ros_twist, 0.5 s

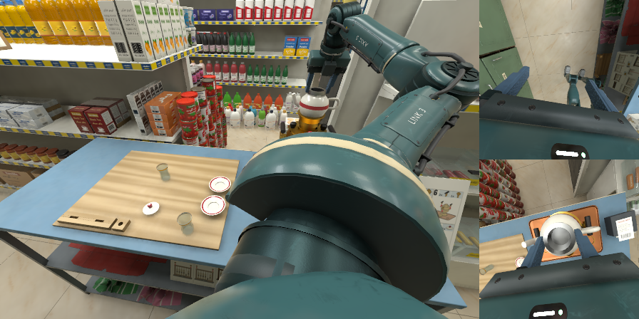R 123 -787 1186, 11 -33 -94, -95 -31 0, 58. L 452 370 1133, 0 0 -100, 0 -100 0, 110. Base. Head -63 38. Camera 69 -77 1382, 36 -70 -62, -89 -46 0

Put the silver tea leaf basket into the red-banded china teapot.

right_twist: {linear: {x: 0.000, y: 0.001, z: -0.003}, angular: {x: 0.00, y: 0.00, z: 0.00}}
right_gripper: {position: 0.052}
left_twist: {linear: {x: 0.000, y: 0.000, z: 0.000}, angular: {x: 0.00, y: 0.00, z: 0.00}}
left_gripper: {position: 0.110}
cmd_vel: {linear: {x: 0.000, y: 0.000}, angular: {z: 0.000}}
head: {pan: 0.00, tilt: 0.00}
